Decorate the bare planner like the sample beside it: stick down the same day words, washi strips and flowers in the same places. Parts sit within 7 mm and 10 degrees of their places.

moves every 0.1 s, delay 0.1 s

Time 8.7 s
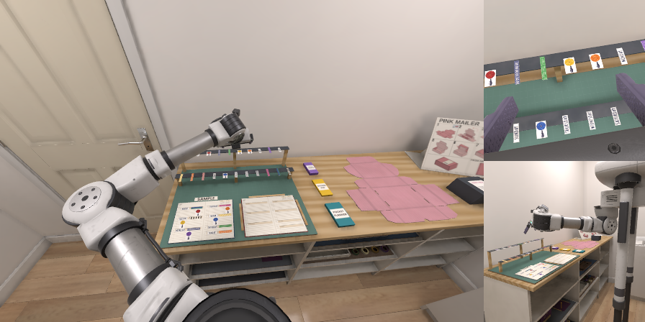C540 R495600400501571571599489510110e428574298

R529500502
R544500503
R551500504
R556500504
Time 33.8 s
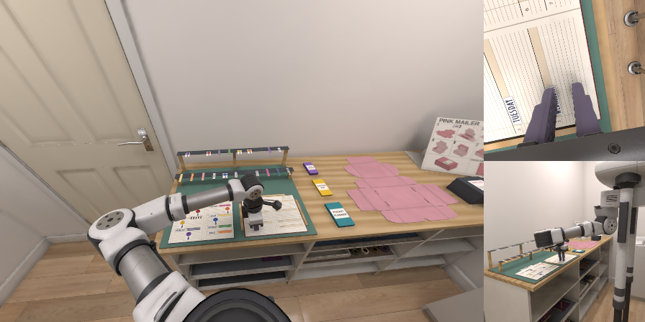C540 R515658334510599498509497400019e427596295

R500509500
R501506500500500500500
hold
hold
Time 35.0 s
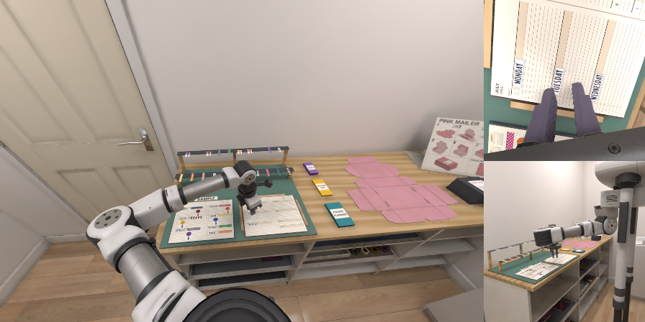C540 R510651351512599505554497416019e427594296

R484483547502468499500
R484482547502468499500
R482483547503468500500
R483483547503468500500
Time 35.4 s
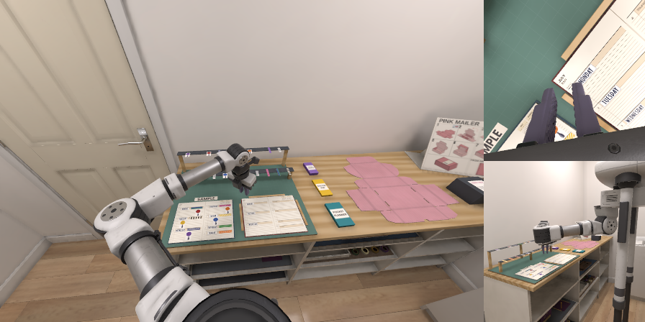C540 R503644370510599513586498449019e430592300

R483487545503468500500
R484490541503469500500
R487495532502472501500
R491499523502477501500
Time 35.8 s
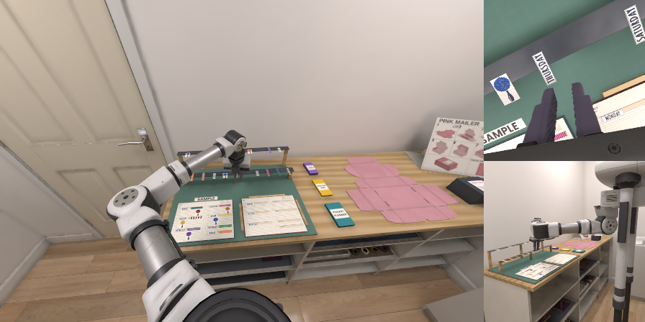C540 R496639388502598519600499493019e435587307

R495501512501486501500
hold
R500500501
hold
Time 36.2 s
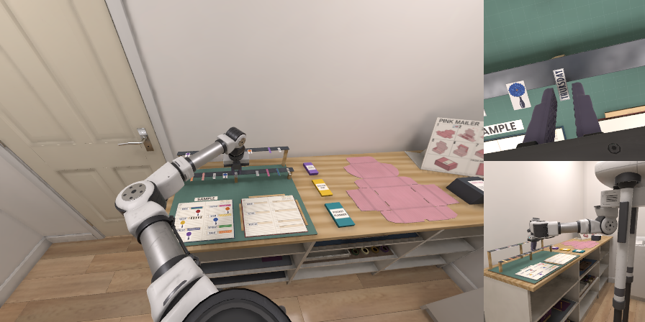C540 R494639393498598520600500510019e439586310

R500501500
R499505500
R498510500500500500497
R498510500
R499506500
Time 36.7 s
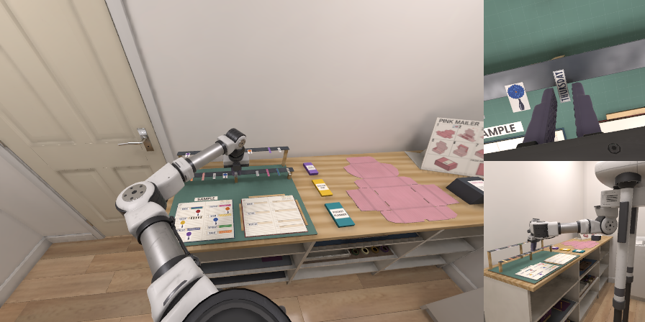C540 R494641393498598520600500510019e438587310

R500503500500500500496
R500501500
R500500500500500500497
hold
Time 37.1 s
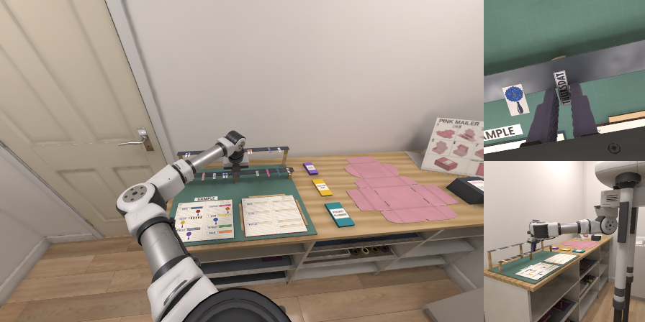C540 R493642393498598520600500510012e438588310

R500500500500500500497
hold
hold
R500499500
R500494499
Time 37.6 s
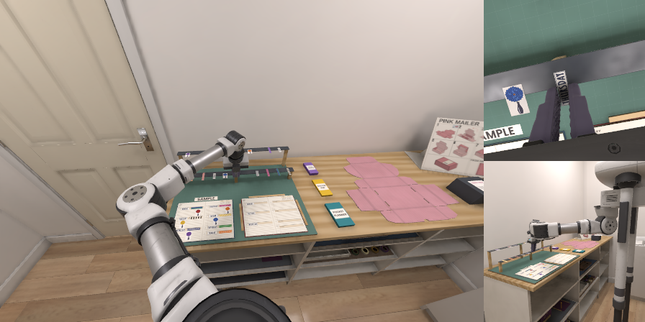C540 R493642393498598520600500510011e438588310

R502489497500502500500
R511490493501513500500
R521496489501525500500e499503499
R532501484500531500500e501508500
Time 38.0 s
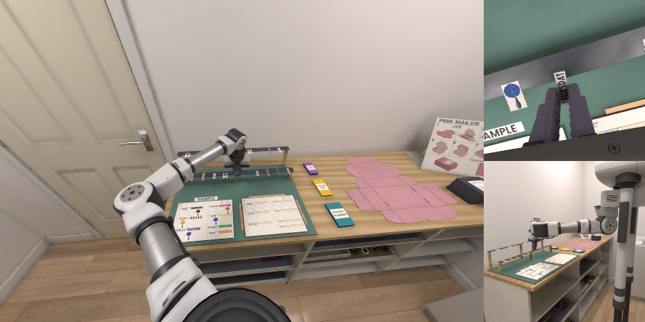C540 R496639391500598521600500497011e438586309

R539505480500532500500e504508503
R541509478500533500500
R541513478500533500500
R540515478500532499500
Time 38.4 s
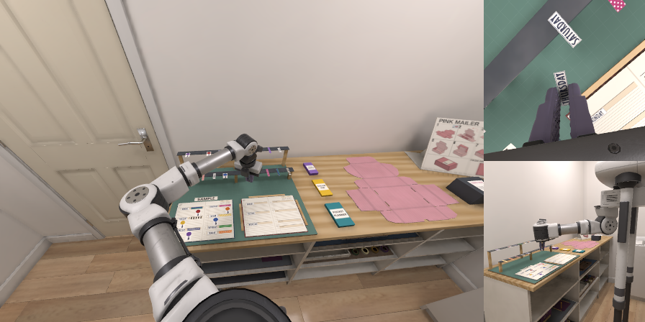C540 R512642383509598518588501452011e439589310

R540517478500532499500
R539517478500532500500
R539516479500532500500
R536516479500532500500
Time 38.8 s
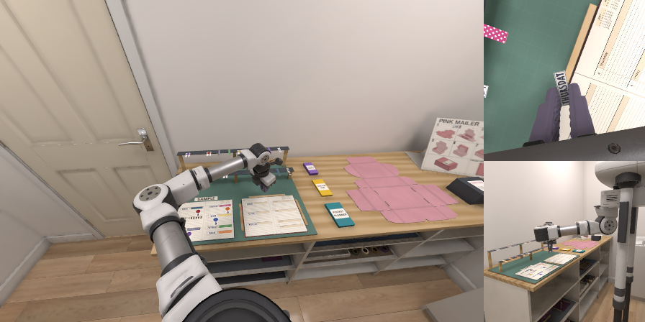C540 R531650372517598511552500415011e445594315

R532516482500531499500
R522516487500528499500
R511515493500523500500
R504509498500514500500
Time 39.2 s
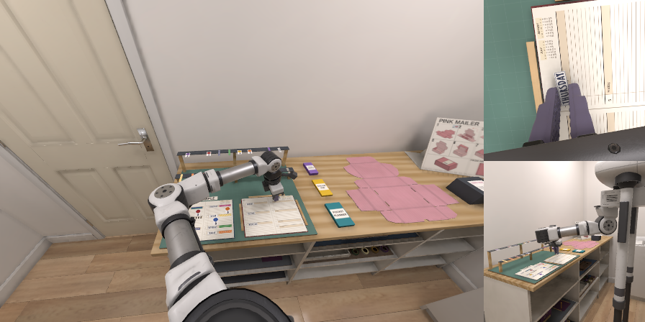C540 R540656367520598504518500402011e450596317

R501503500
hold
hold
R500504499500500500500
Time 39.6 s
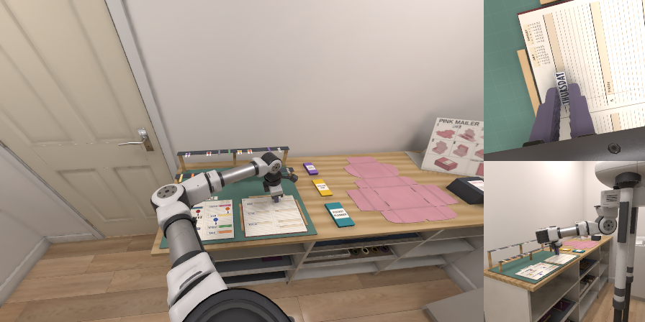C540 R541657367521598502509500400011e451598318

R500508499
R500507499500501500500
R500504500500500500508
R500501500500500500500
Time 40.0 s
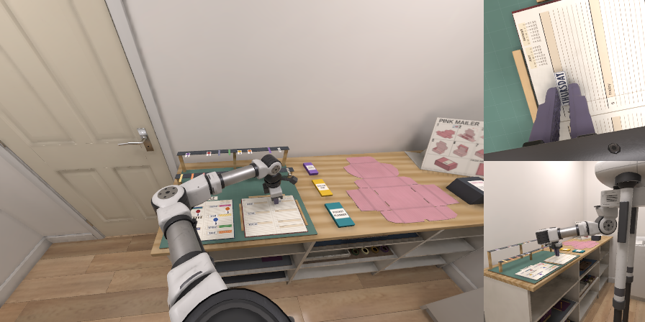C540 R541659366521598502508500400011e451599318

hold
hold
hold
R500496500
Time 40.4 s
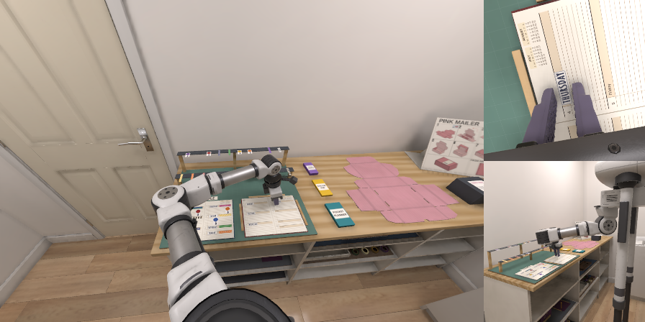C540 R541660366521598502509500400019e451599318

R500492500
R500493500
hold
hold
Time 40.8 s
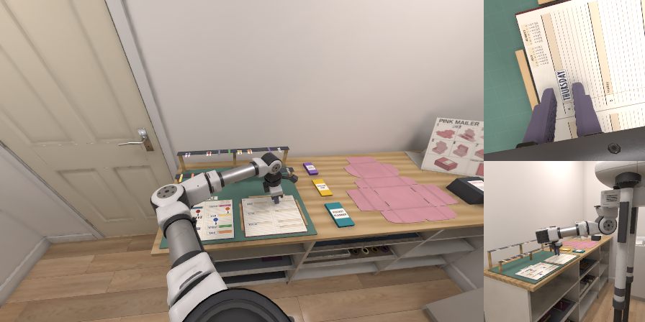C540 R541657366521598502509500400019e451598318

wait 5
R508501493498500506500
R515502488495499511500
R513504490496500509500
R504506496
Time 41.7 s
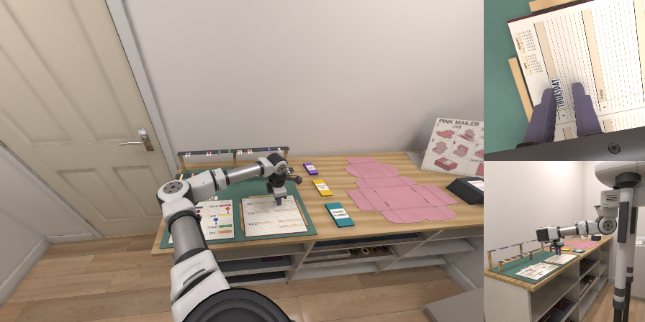C540 R544658364513599499509497400019e456595321

R499508499
R500509500
hold
R500507500
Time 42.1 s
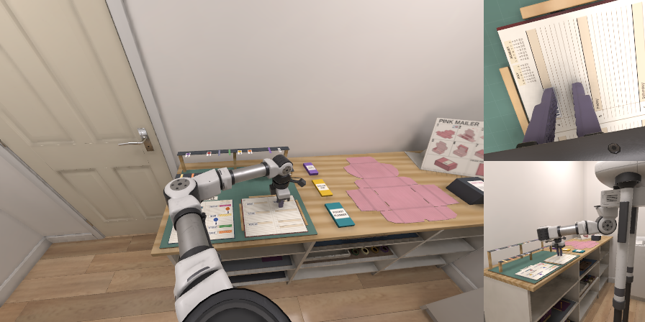C539 R545660363510599498509497400019e458596323

hold
hold
R501499500e501503500
R501491502499498500500
R502483512500487499500
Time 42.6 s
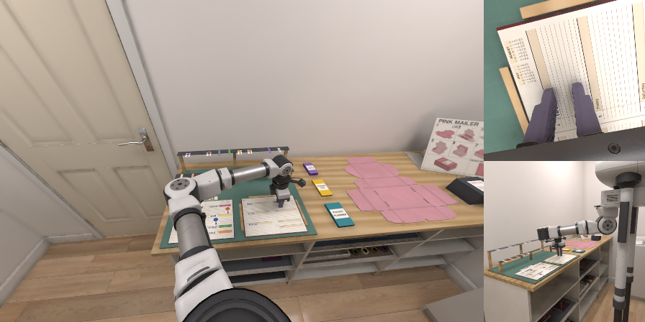C539 R545660363510599498509497400019e458596323

R503477524501475498500
R505473536501468498500
R506469544501467498500
R507466548501468499500
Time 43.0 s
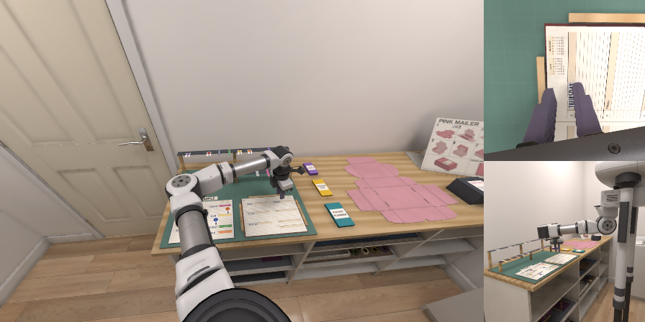C540 R546651372512599502538497408019e461592324

R506466548502468499500
R506467549502468499500
R506470551503468499500
R506471552503468500500
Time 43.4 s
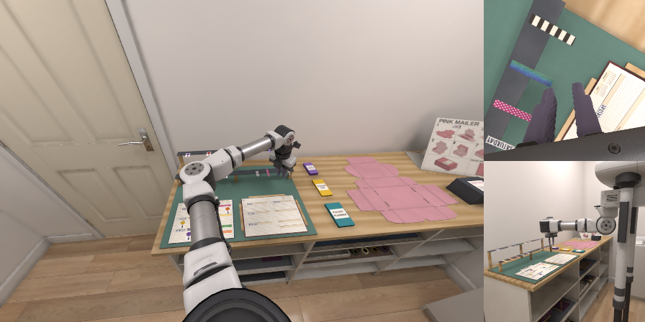C540 R549637392511599510576498435019e472584329

R506473551503468500500
R505478550502468500500
R505485547502469501500
R504493539503472501500
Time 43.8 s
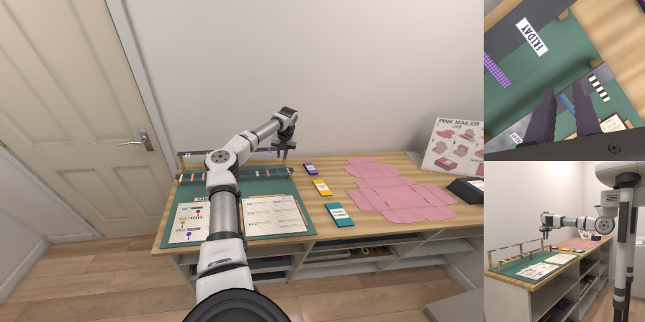C540 R551625413506598517597499476019e491576333

R503499529503477501500
R500502517502486501500
hold
R499501501501499501500
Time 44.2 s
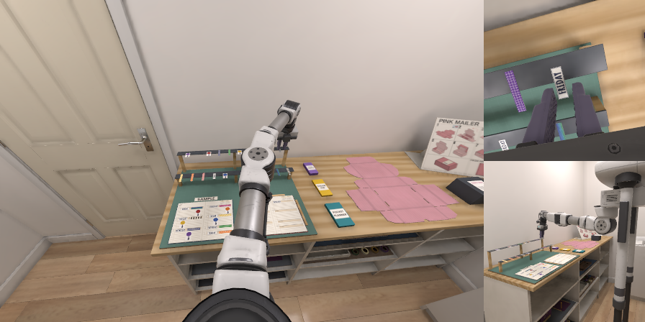C540 R552623425499598520600500509019e514575332

hold
hold
R499505500
R498510500500500500497
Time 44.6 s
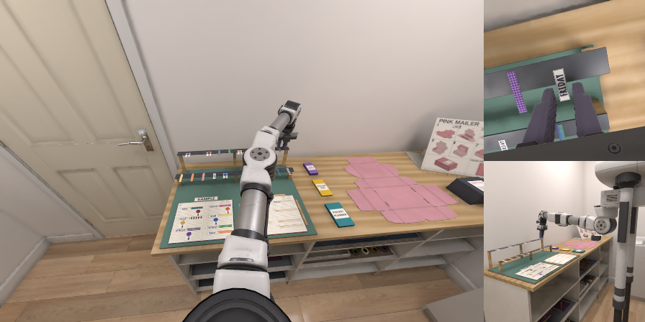C540 R552624425498598521600500510019e513575332

R498510500
R499506501
R500502500500500500496
R500501500
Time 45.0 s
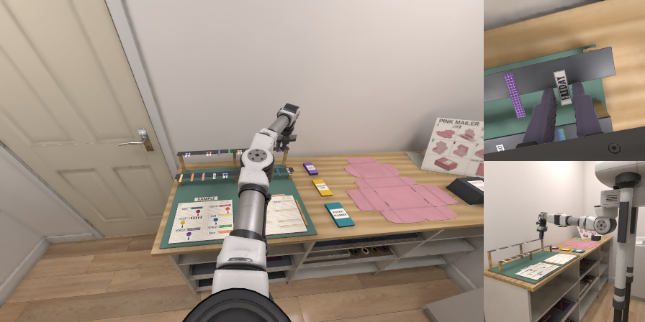C540 R551627425498598521600500510015e512576333

R500500500500500500497
hold
R500500500500500500497
hold
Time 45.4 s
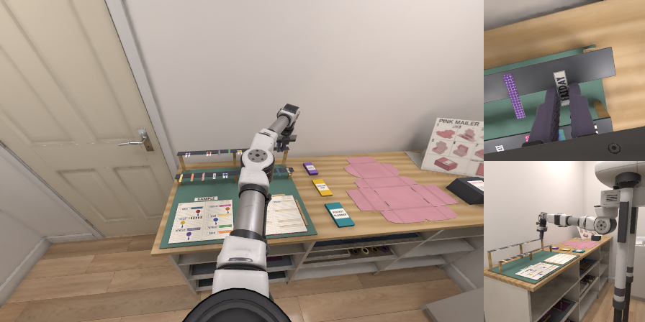C540 R551627425498598521600500510012e512576333

hold
R500499500500500500496
R500494499500500500509
R500489497500501500500
R499494489500509500500
R498504480500518500500
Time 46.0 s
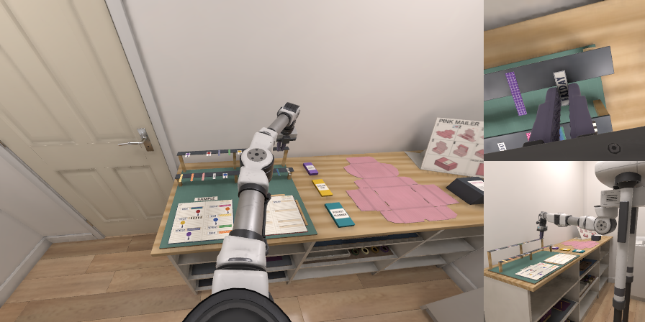C540 R551625425498598521600500509011e511575333

R495512471500523500500
R494516461500526499500e440514498
R494520451500528499500e439518493
R493523444500530500500
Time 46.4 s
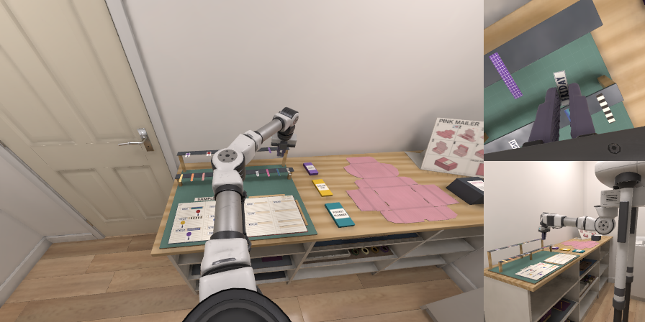C540 R550629414504598521598501479012e489578333

R492525441499532500500
R492525439499533500500
R491526438499533500500
R491526438500533500500
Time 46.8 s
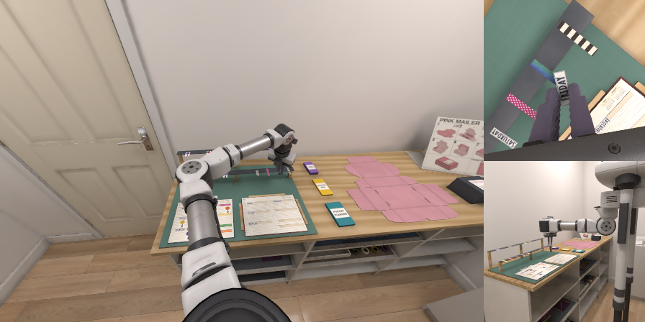C540 R547638390512598517579501439012e466584327

R492525439499533500500
R493524442499533500500
R493524447499532500500
R494523461500529500500
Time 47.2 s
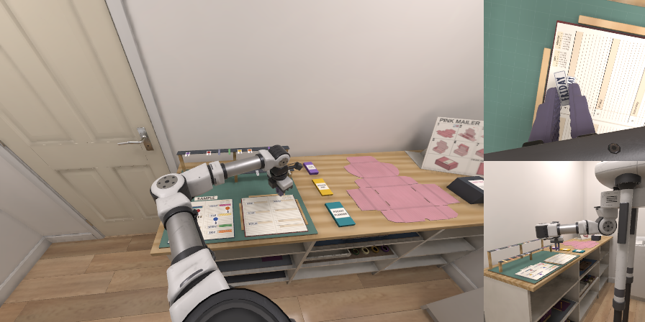C540 R544648365519598509543500410012e451590319

R497520477500525500500
R499513490499515500500
R500506497499506500500
hold
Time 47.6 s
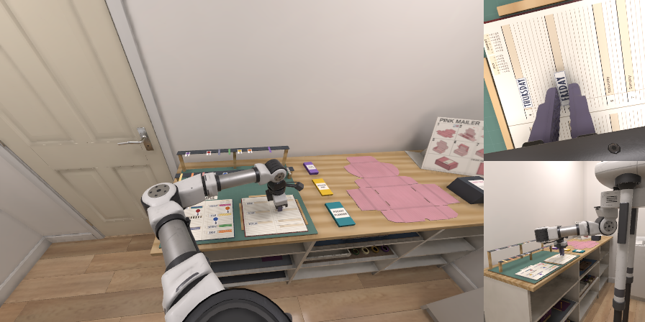C540 R542656354521598502510500400012e447594316

R500500500
hold
R499504501
R499507501
R500507501
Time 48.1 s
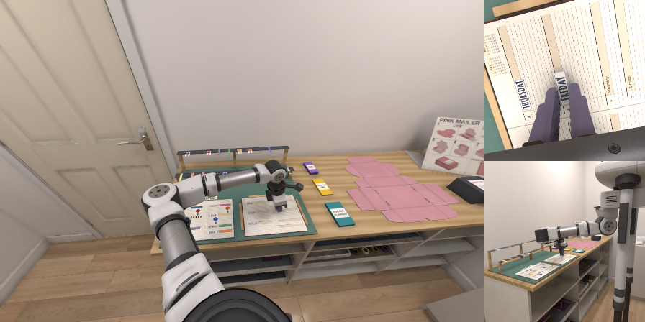C540 R542657354520598502509500400012e447595316

R500504500500500500510
R500501500500501500507
R500500500
hold
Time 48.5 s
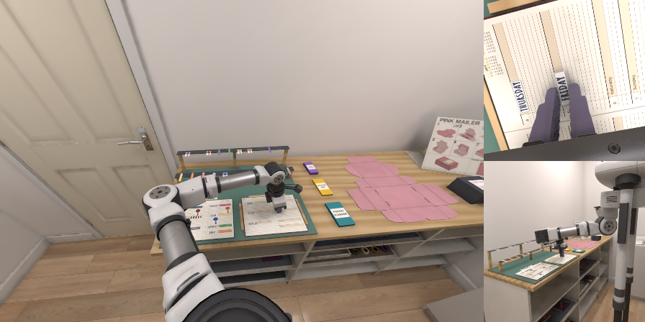C540 R542659354521598501509500400012e447596316

hold
hold
hold
R500496500
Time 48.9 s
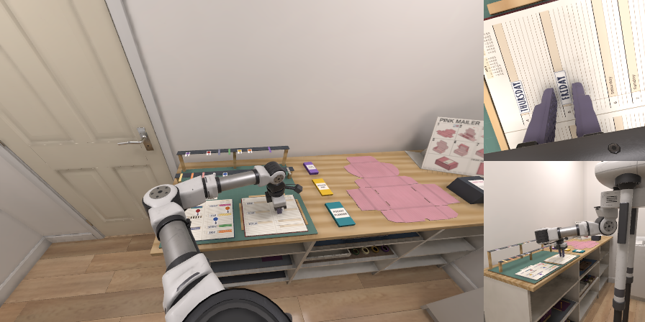C540 R542659354521598501509500400019e447596316

R500492500e499499499
R500493500e499499499
Re499501499
hold
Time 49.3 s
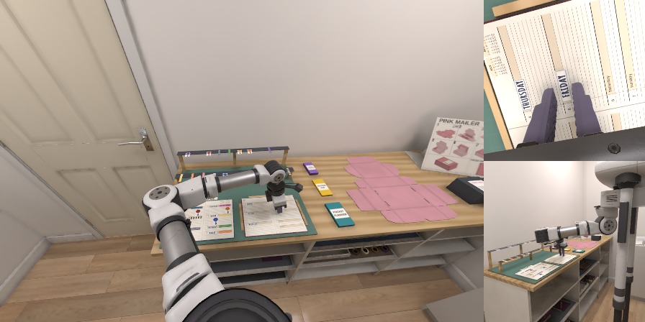C540 R542657354521598501509500400019e447596316

hold
R508501493498499506500
R514502488496499511500
R513504491496500509500
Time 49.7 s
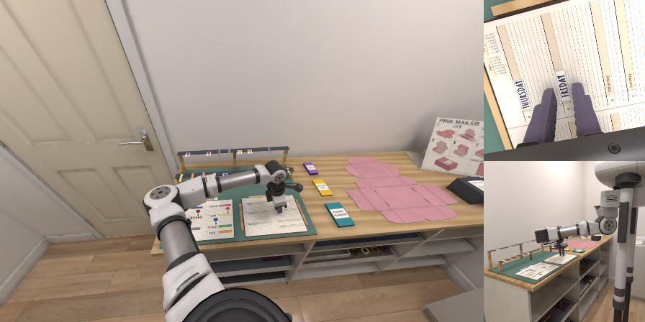C540 R543657353518598501509499400019e449595317

R505506497
R500508499
R500509499
R500507500
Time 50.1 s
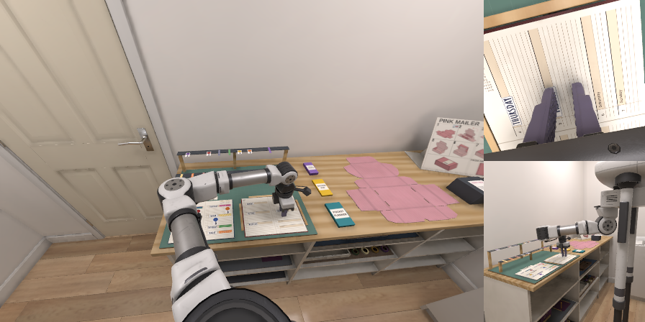C540 R546659351510599497510496401019e455594321

hold
hold
R500499499
R500492501499498500500
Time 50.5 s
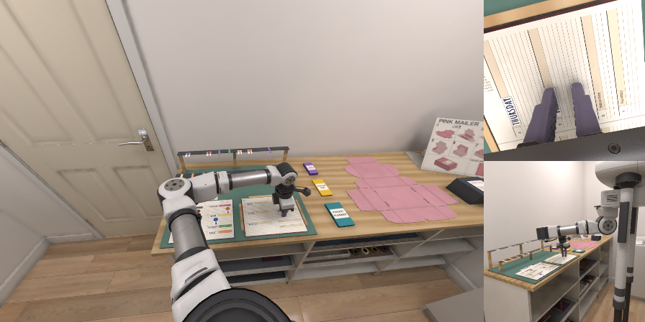C539 R546660351510599498510497401019e455594321

R496487509500487499500
R491486518501475498500
R486485527501469498500
R483484532501468498500
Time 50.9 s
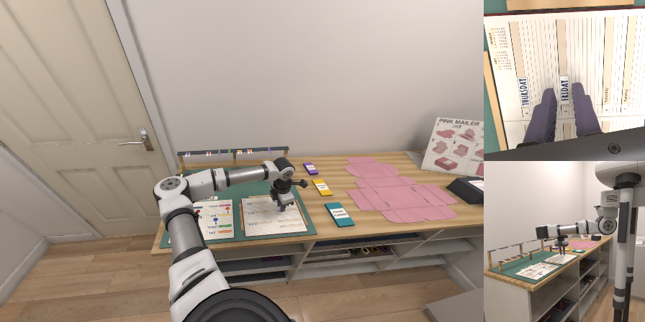C540 R543655356512599501533497406019e453592320

R481482535502468499500
R480481536502468499500e496494498
R480481536502468499500
R480483536502468499500
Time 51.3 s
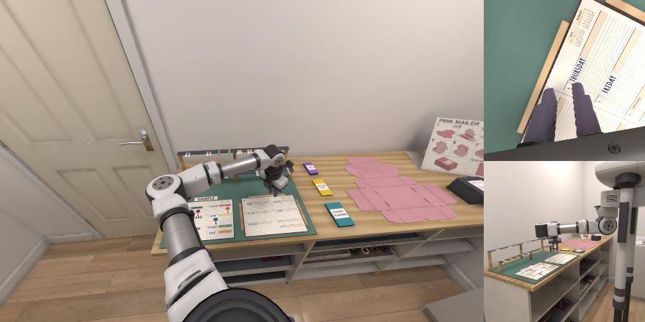C540 R534646372511599510576498435019e450589319

R480483536503468500500
R480484535503468500500
R480488534502467500500
R481492532502468500500
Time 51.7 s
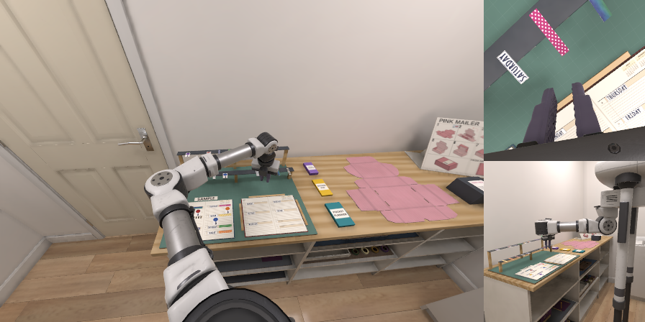C540 R527640385506598517595499470019e451585319

R485496526502472501500
R489499518502477501500
R494500510501486501500
hold
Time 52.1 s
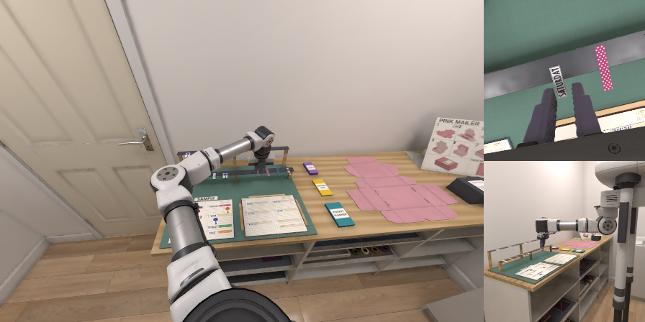C540 R521638395498598520600500508019e454583322

hold
hold
R499506500
R498512500500500500497
R499511500
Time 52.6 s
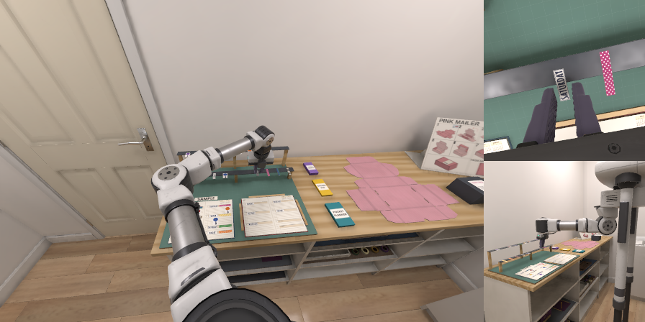C540 R521639395498598520600500510019e455583322

R500506500
R500501500500500500496
hold
R500500501500499500497
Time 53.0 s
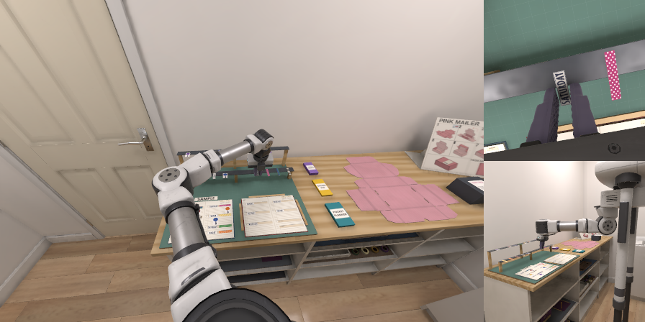C540 R520642395498598520600500510015e455584322

hold
R500500500500500500497
hold
R500500500
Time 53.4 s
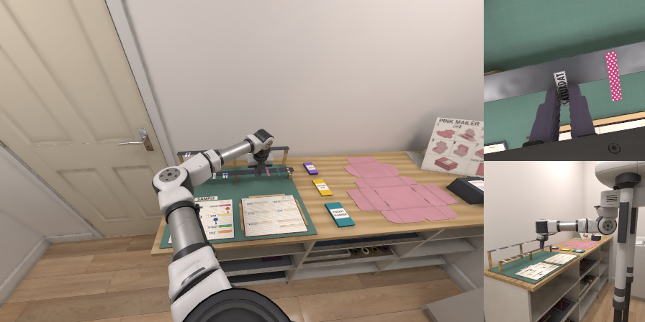C540 R520642395497598520599500510012e455584322

R500499500
R500494499
R501489496501502500500
R505491487501513500500
R510497477500525500500
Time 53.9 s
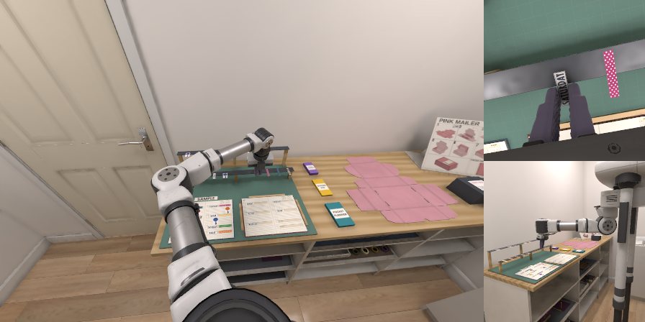C540 R521640395498598521600500509011e454583321

R515504466500531500500
R519509458500533500500e484512489
R520513454500533500500e486512490
R519514455500532500500e488510491
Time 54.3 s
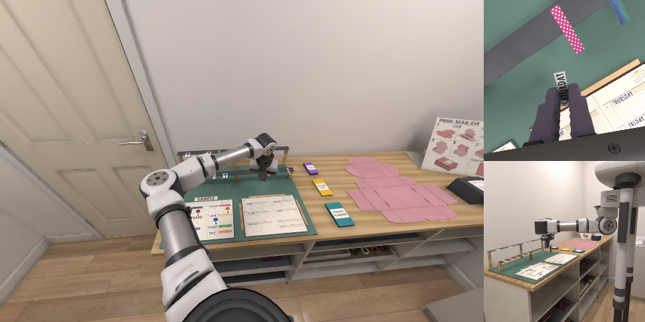C540 R528642379507598520593501463011e447586317

R519514455499532500500e490511492
R519513455499532500500e493509494
R519514454500532499500
R518515455500532499500
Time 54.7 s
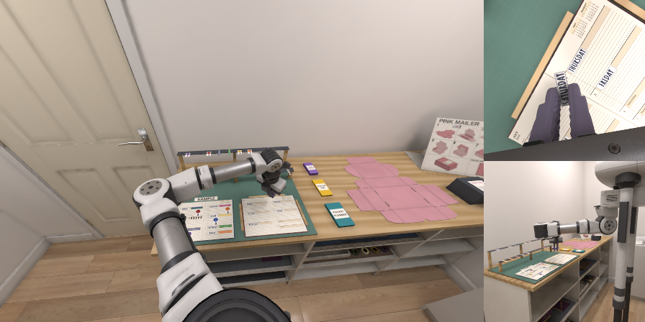C540 R535647363514598515571501429011e444589314

R517514458500532500500
R516515462499532500500
R511515473499529500500
R506515485500523500500
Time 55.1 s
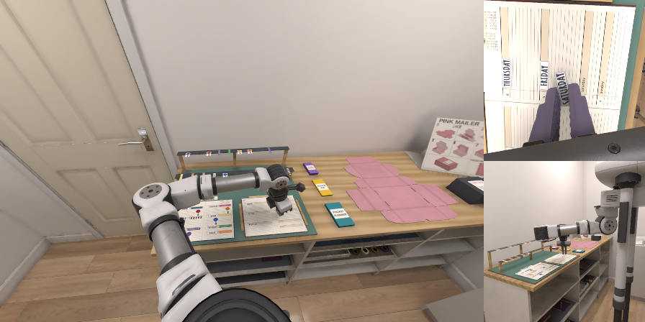C540 R542653345520598507531500405011e444592314

R502510494500514500500
hold
hold
hold
